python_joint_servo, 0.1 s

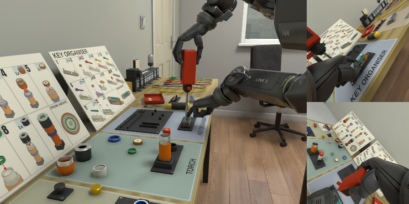R joints 119 22 -121 126 63 -70 114, 454 -43 225, 1 0 -100, 100 -7 1, 35, tips 11 14 104, 19 61 105, 4 62 106, -10 63 102, -23 72 93. L joints 45 31 -88 113 9 -51 55, 407 -40 20, 13 -14 -98, -71 68 -19, 0, tips 27 -65 79, 24 -94 102, 5 -34 54, -8 -31 49, -19 -32 46. Torso joints 751. Base. Camera 661 693 307, -12 -95 -27, -99 13 -1
right.servo_j([2.083, 0.392, -2.119, 2.192, 1.096, -1.223, 1.982])
right.gripper.move(0.035)
right.move_thumb(0.011, 0.014, 0.104)
right.move_index(0.019, 0.061, 0.105)
right.move_middle(0.004, 0.062, 0.106)
right.move_ring(-0.010, 0.063, 0.102)
right.move_little(-0.023, 0.072, 0.093)
left.servo_j([0.793, 0.542, -1.543, 1.981, 0.158, -0.897, 0.954])
left.gripper.move(0.000)
left.move_thumb(0.027, -0.065, 0.079)
left.move_index(0.024, -0.094, 0.102)
left.move_middle(0.005, -0.034, 0.054)
left.move_ring(-0.008, -0.031, 0.049)
left.move_little(-0.019, -0.032, 0.046)
torso.move(0.751)
base.move(0.000, 0.000, 0.000)

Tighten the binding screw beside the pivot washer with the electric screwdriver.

right.servo_j([2.085, 0.395, -2.118, 2.191, 1.099, -1.222, 1.977])
right.gripper.move(0.020)
right.move_thumb(0.018, 0.060, 0.082)
right.move_index(0.017, 0.036, 0.096)
right.move_middle(0.004, 0.046, 0.100)
right.move_ring(-0.011, 0.054, 0.100)
right.move_little(-0.023, 0.073, 0.093)
left.servo_j([0.799, 0.534, -1.551, 1.969, 0.177, -0.909, 0.946])
left.move_index(0.023, -0.086, 0.105)
left.move_ring(-0.009, -0.031, 0.049)
left.move_little(-0.018, -0.031, 0.046)
